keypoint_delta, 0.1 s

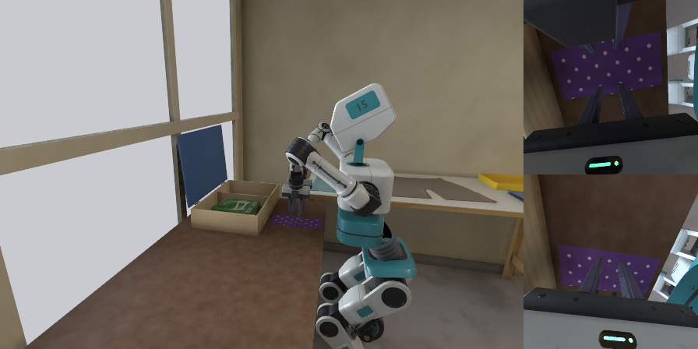R 197 585 1405, -3 99 -12, 97 -1 -25, 35. L 171 586 1313, 3 99 12, 96 0 -27, 35. Base. Camera 631, 0 27 96, 100 0 0

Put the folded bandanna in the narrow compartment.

R498516497501501505501501505 L502515504497502495498501499 B500500500
